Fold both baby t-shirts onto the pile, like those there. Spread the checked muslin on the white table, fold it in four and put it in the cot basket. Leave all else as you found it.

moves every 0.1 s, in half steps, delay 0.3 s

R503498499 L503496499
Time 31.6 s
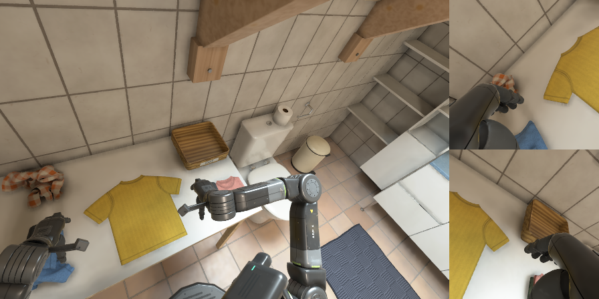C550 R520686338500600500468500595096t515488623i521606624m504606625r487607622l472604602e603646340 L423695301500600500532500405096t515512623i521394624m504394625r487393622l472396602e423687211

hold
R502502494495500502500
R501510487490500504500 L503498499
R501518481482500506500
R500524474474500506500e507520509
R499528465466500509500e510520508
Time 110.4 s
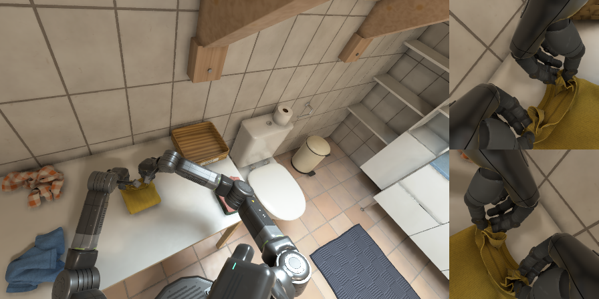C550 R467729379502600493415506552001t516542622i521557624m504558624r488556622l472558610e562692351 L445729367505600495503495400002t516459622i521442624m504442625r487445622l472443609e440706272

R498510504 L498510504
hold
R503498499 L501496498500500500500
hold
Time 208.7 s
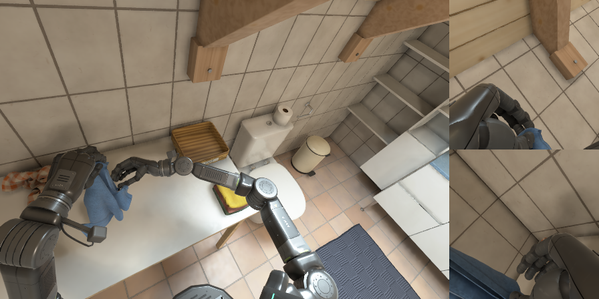C550 R452675344434521428426500567024t515527624i521567625m504566626r488567621l472569610e578673345 L451628329507571570494571430000t515459623i521444626m504445625r488450622l473448610e438682249

hold
hold
hold
hold
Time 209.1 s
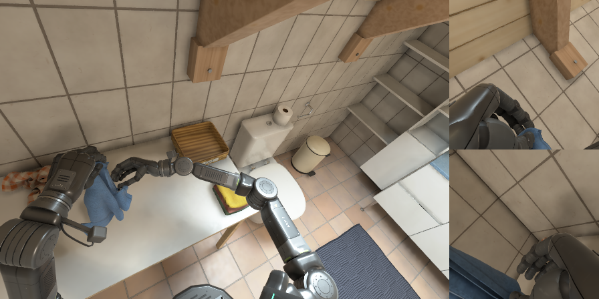C550 R452675344434521428426500567024t515527624i521567625m504566626r488567621l472569610e578673345 L451628329507571570494571430000t515459623i521444626m504445625r488450622l473448610e438682249

hold
R504500502
R506504502
R507508503
R507510503
R507510503
R507510503
R506508502
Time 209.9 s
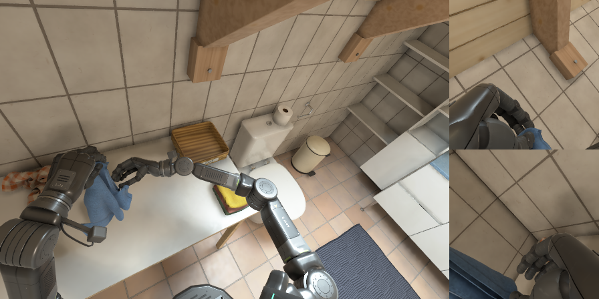C550 R452677345434521428426500567024t515527624i521567625m504566626r488567621l472569610e578674345 L451628329507571570494571430000t515459623i521444626m504445625r488450622l473448610e438682249

R506508502m500501500
R504508500499502502500
R505510498498504504500t500498500i500501500m500502500r500502500l500501500
R506510496496508505500
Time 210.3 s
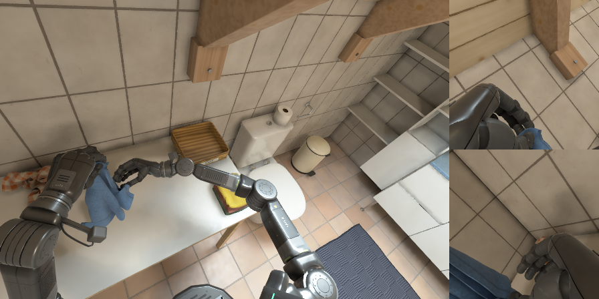C550 R453679346434521428426500567024t515527624i521567625m504566626r488567621l472569610e578676345 L451628329507571570494571430000t515459623i521444626m504445625r488450622l473448610e438682249

R506508496496510505500t500498500i500502500m500502500r500502500l500502500
R506506496496510505500
R505506493496510505500t500498500i500502500m500502500r500501500l500502500
R505506493494508504500r500501500
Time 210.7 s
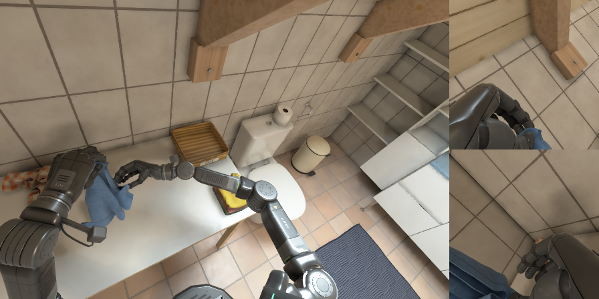C550 R453682346430517431429500571028t515525624i521568625m504568626r488569621l472570610e581678345 L451628329507571570494571430000t515459623i521444626m504445625r488450622l473448610e438682249

R506504492496508505500r500502500l500502500
R505502493496508505500r500501500
R504500495498506506500
hold
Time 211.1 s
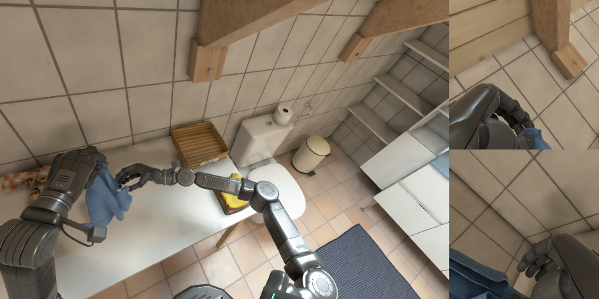C550 R453683345426513434433500575031t515524624i521570625m504570626r488570621l472572610e582679346 L451628329507571571494571430000t515459623i521444626m504445625r488450622l473448610e438682249

R503498497
hold
hold
hold
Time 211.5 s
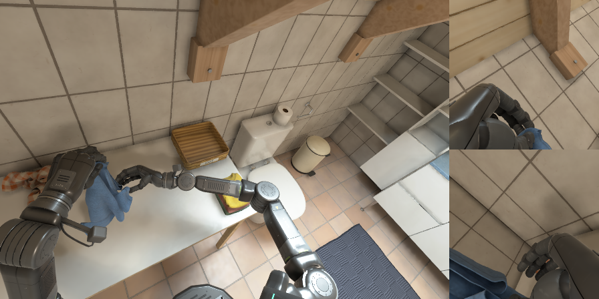C550 R453684344423510436436500577031t515524624i521570625m504570626r488571621l472573610e583680346 L451628329507571570494571430000t515459623i521444626m504445625r488450622l473448610e438682249

hold
R503498499
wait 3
R504496495
R505496493
R508496492
R508496492
R508496492
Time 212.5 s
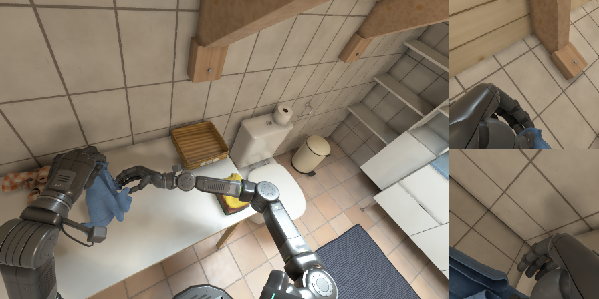C550 R454683344424510436436500577031t515524624i521570625m504570626r488571621l472573610e583680346 L451628329507571570494571430000t515459623i521444626m504445625r488450622l473448610e438682249

R508494492
R507494494
R506492496
R503492497
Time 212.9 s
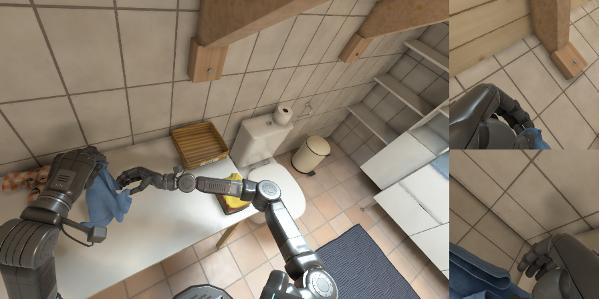C550 R454683342424510436436500577031t515524624i521570625m504570626r488571621l472573610e584679346 L451628329507571571494571430000t515459623i521444626m504445625r488450622l473448610e438682249

R503488499
R503486499
R503482499
R503482497
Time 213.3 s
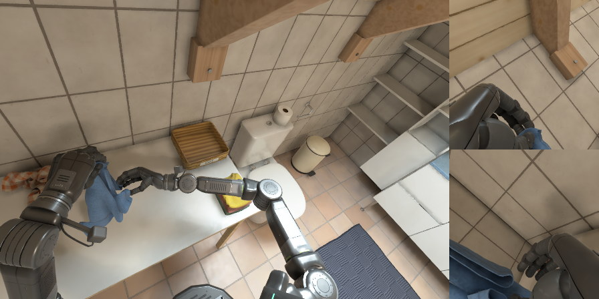C550 R455682342424510436436500577031t515524624i521570625m504570626r488571621l472573610e585677347 L451628329507571570494571430000t515459623i521444626m504445625r488450622l473448610e438682249

R503480497
R503480499
R501480498
R501480498
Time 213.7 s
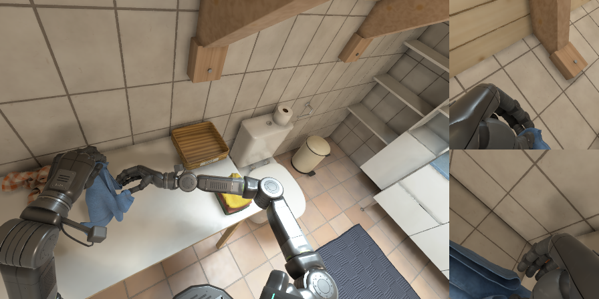C550 R455679341424510436436500577031t515524624i521570625m504570626r488571621l472573610e585674347 L451628329507571570494571430000t515459623i521444626m504445625r488450622l473448610e438682249

R503484499
R503490499
hold
hold
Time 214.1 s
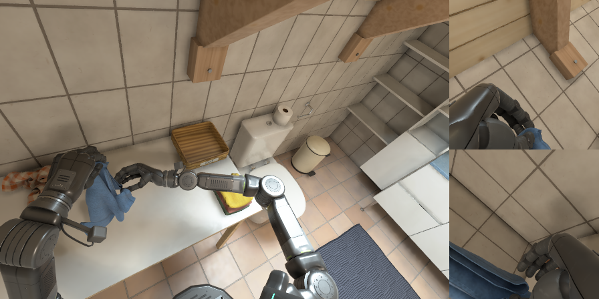C550 R454676341424510436436500577031t515524624i521570625m504570626r488571621l472573610e585671347 L451628329507571570494571430000t515459623i521444626m504445625r488450622l473448610e438682249

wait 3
R502496496
R500496496
R500494496
R500496496
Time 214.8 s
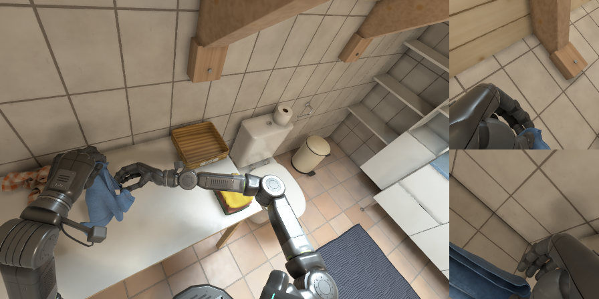C550 R454675341424510436436500577031t515524624i521570625m504570626r488571621l472573610e585670347 L451628329507571570494571430000t515459623i521444626m504445625r488450622l473448610e438682249

hold
hold
Rr500499500l501499500
hold
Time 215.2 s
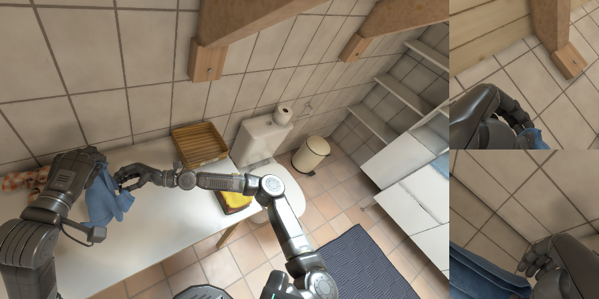C550 R454675341424510436436500577031t515524624i521570625m504570626r488571621l472573610e584669347 L451628329507571571494571430000t515459623i521444626m504445625r488450622l473448610e438682249

R503496499t500503500i500497500m500497500r500498500l500498500
Rt501504499i500498499m500498499r500494500l500494500
Rt500502500i500498500m500497500r500498500l500498500
Rt500503500i500498500m500499500r500495500l500495500
Rt501507499i500496500m500498500l500496500
Rt500502500i500497500m500497500r500499500l500499500
Rt500502500r500497500l500497500
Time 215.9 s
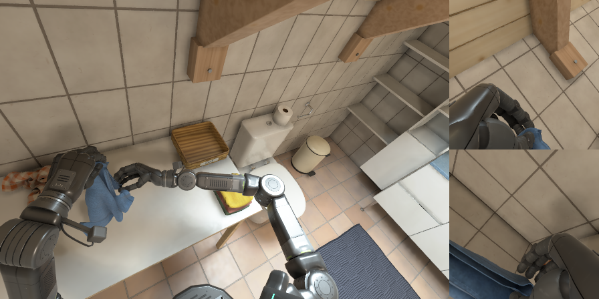C550 R454675341424510436436500577026t515527624i521568625m504568625r488566621l472568610e584669347 L451628329507571570494571430000t515459623i521444626m504445625r488450622l473448610e438682249

Rt500498501r500501500l500502500
Rt500503500i500498500r500496500l500496500
Rt501508498i500495499m500498499r500496500l500496500
Rt501511497i500494499m500497499
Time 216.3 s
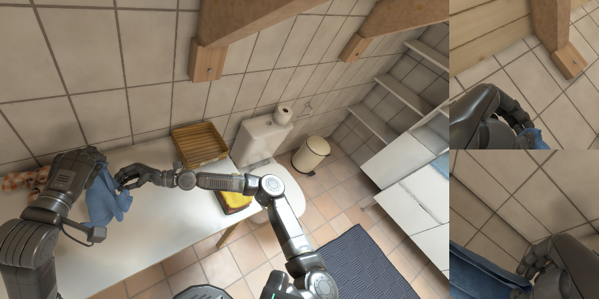C550 R454675341424510436436500577019t515530624i521564625m504565625r488563622l472565610e584669347 L451628329507571570494571430000t515459623i521444626m504445625r488450622l473448610e438682249

Rt501510497i500494499m500496499r500497500l500497500
Ri500496499
Rt500504499i500497499m500497499r500498500l500498500
Rr500498500
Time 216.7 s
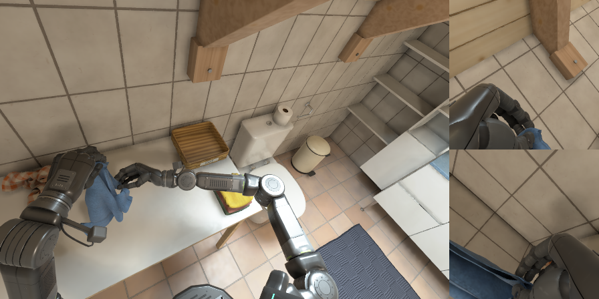C550 R454675341424510436436500577005t516540622i521558624m504562624r488559622l472561610e584669347 L451628329507571570494571430000t515459623i521444626m504445625r488450622l473448610e438682249

Rt500503500l500498500
Rt500503499i500498499m500499500
Ri500497499r500499500
Rt500503499m500499500
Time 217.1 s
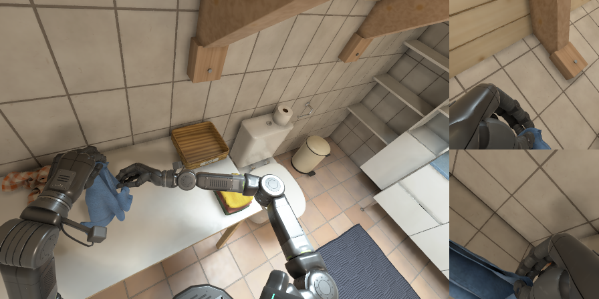C550 R454675341424510436436500577001t516542621i521557624m504559624r488557622l472559610e584669347 L451628329507571570494571430000t515459623i521444626m504445625r488450622l473448610e438682249

Rr500499500
Rl501499500
Rm500499500
Ri500496499
hold
Rt500503499r500499500
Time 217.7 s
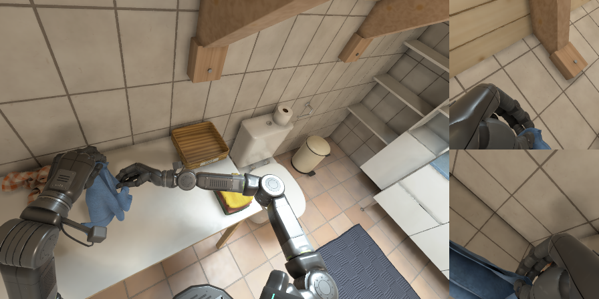C550 R454675341424510436436500577000t516543621i521557624m504558624r488555622l472558610e584669347 L451628329507571570494571430000t515459623i521444626m504445625r488450622l473448610e438682249

Rt500504499m500499500
Rl500499500
hold
Ri499495499m500499500r500499500
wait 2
Rt500505499m500498500r500499500l500499500
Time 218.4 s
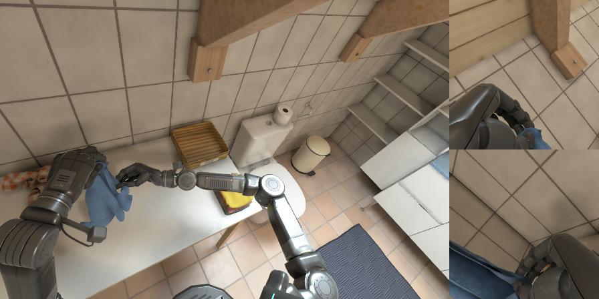C550 R454675341424510436436500577000t516543622i521557625m504557624r488554622l473556610e584669347 L451628329507571570494571430000t515459623i521444626m504445625r488450622l473448610e438682249

Rt500506498e500510500
Ri500495498e500516500
Ri500494498m500498499r500499500l500499500e498520499
Re499524497
Re498536495
R503498497e497548492
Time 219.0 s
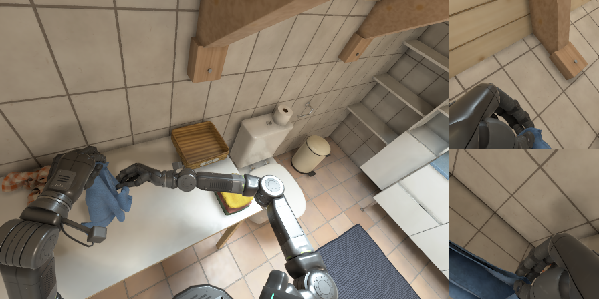C550 R454675341424511436436500577000t516543622i520557625m504556624r488553622l473555610e584670347 L451628329507571570494571430000t515459623i521444626m504445625r488450622l473448610e438682249

Re494558489
Re491566485
Re487570479
R503498497500500500500e482570475
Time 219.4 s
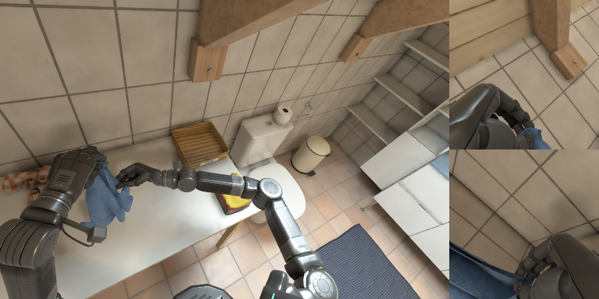C550 R454674341424511436436500577000t516543622i521556625m504555624r488552622l473554610e584677347 L451628329507571571494571430000t515459623i521444626m504445625r488450622l473448610e438682249

Re478568469
Re472566462
Re475550468
R503498499
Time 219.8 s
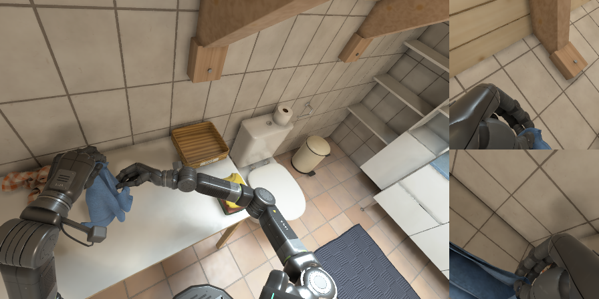C550 R454675341424511436436500577000t516543622i521556625m504555624r488552622l473554610e582690343 L451628329507571570494571430000t515459623i521444626m504445625r488450622l473448610e438682249

hold
hold
hold
hold
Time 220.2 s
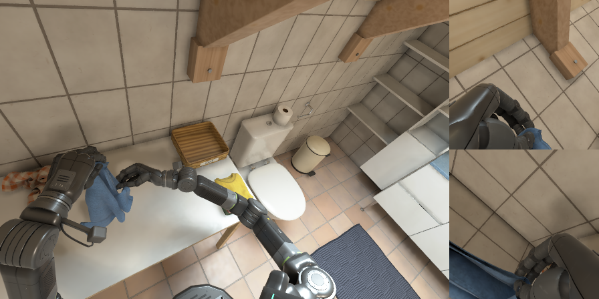C550 R454675341424511436436500577000t516543622i521556625m504555624r488552622l473554610e578700337 L451628329507571570494571430000t515459623i521444626m504445625r488450622l473448610e438682249

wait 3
R510498502503502499500 L504500500
R519498506508504497500 L504502500498498499500
R526498506510504496500 L504502500
R527496507510504496500 L503502497498498499500
R527496507511504494500 L503504497499498497500
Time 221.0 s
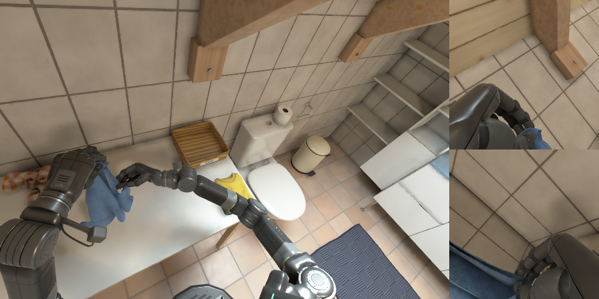C550 R454675341423511437436500577000t516543622i521556625m504555624r488552622l473554610e578700337 L451628329507571570494571430000t515459623i521444626m504445625r488450622l473448610e438682249

R528494510514504493500 L501506498497496497500
R531492509514504493500 L503506499
R533492509514506493500 L503504499496498498500
R535490510516506494500 L504504500496498498500
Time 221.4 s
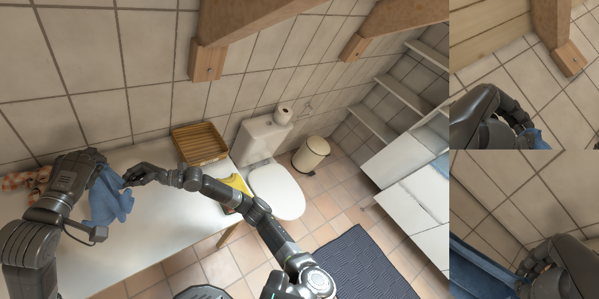C550 R459675343422519440439496579000t516543622i521556625m504555624r488552622l473554610e583699339 L451629329507571570496570429000t515459623i521444626m504445625r488450622l473448610e438683249

R535490510516506494500 L503506499497496497500
R535488510516506492500 L503508499499496497500
R536486508516506492500 L503506499497496497500
R536482508519506491500 L503506499497496497500
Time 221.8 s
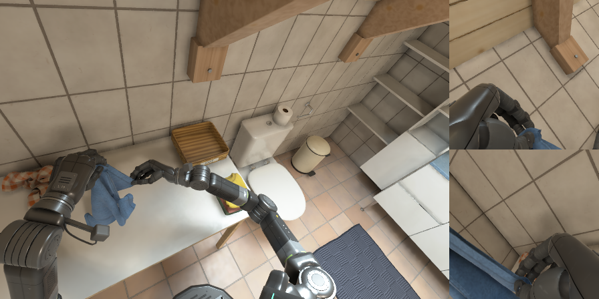C550 R465674345421529446442491581000t516543622i521556625m504555624r488552622l473554610e588697342 L451631329506573568498568427000t515459623i521444626m504445625r488450622l473448610e438683249

R536482508519506491500 L503506499496496498500
R535480510519508491500 L503508499496496498500
R534478508516508492500 L503506499497496497500
R532476507518506493500 L503508499497496497500
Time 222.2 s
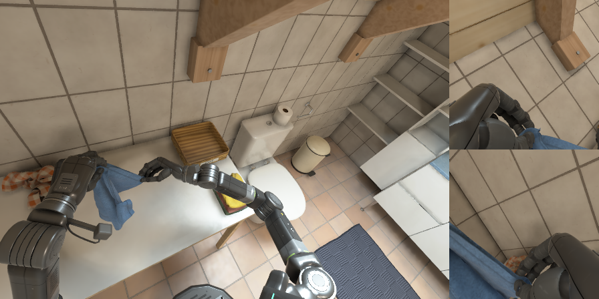C550 R472672348421540454445484582000t516543622i521556625m504555624r488552622l473554610e593695344 L451633329507574567502567426000t515459623i521445626m504445625r488450622l473448610e438684248

R532476507519506491500 L503508499497496497500
R530472506519508491500 L503508499497496497500
R528472505519508491500 L503508499497496497500
R526470505519506491500 L501508498496496498500
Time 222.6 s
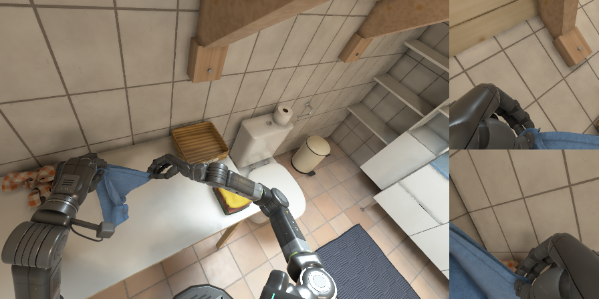C550 R478669350421550464448477582000t516543622i521556625m504555624r488552622l473554610e598690346 L450635329506575565506565424000t515459623i521445626m504445625r488450622l473448610e438685248

R525470502519506491500 L501508498496496498500
R523468501519506491500 L502506496497496497500
R522468500519508491500 L503506497497496497500
R520468500517508490500e506462507 L503506499497496497500
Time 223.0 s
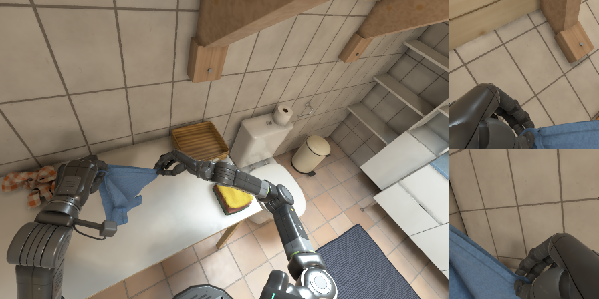C550 R484664352424560476450469581000t516543622i521556625m504555624r488552622l473554610e601685348 L450637329506577564510563423000t515459623i521445626m504445625r488450622l473448610e438686247

R518470499516506492500 L503508499496496498500
R516468498516506492500 L501508498497496497500
R514470497516506492500 L501506498497496497500
R512468496516506492500 L501506498m500503499
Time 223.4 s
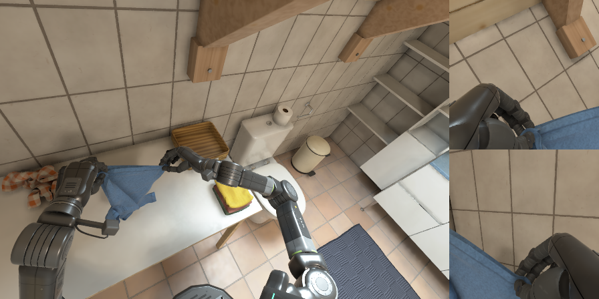C550 R488658353427567489452461579000t516543622i521556625m504555624r488552622l473554610e602678350 L450639329506578562513561422000t515459623i521445626m504445625r488450622l473448610e438686247

R510470498516506494500 L503506499496498498500
R508472497514506493500 L501506498497496497500
R507474494514506493500 L501504498i499507497
R507474494513504495500 L501504498498498499500t501491497
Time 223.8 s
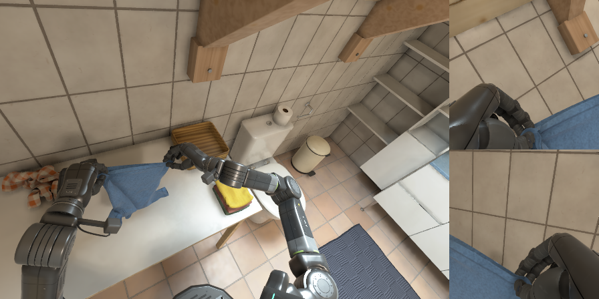C550 R491651353431573501453454576000t516543622i521557625m504555624r488552622l473554610e601670350 L450642329506579561516559421000t515459623i521445626m504445625r488450622l473448610e438687246

R506476496510504496500 L503502499498498499500
R506480496509504495500 L503502499498498499500
R504482495509504495500 L503502499498498499500
R503488497
